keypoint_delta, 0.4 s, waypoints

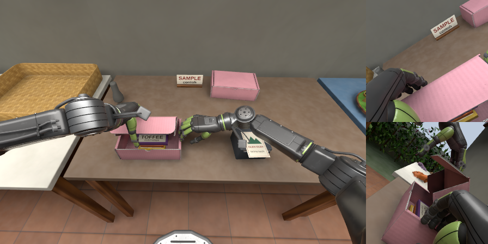R 18 516 363, -55 84 -1, -84 -55 -1, 31, tips 15 24 125, 21 69 125, 4 70 126, -12 70 122, -27 72 109. L -141 412 336, 14 99 9, 0 9 -100, 96, tips 15 12 123, 21 -103 125, 4 -107 125, -13 -107 122, -28 -102 104. Base. Head 0 49. Camera 593, 0 75 66, 100 0 0

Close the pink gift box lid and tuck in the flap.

R499506501500500498507506499t500500500i500502501m501491498r500501500l500500500 L499512499498483463503517464t500500500i499507502m500501500r500500500l499497498 B500500500
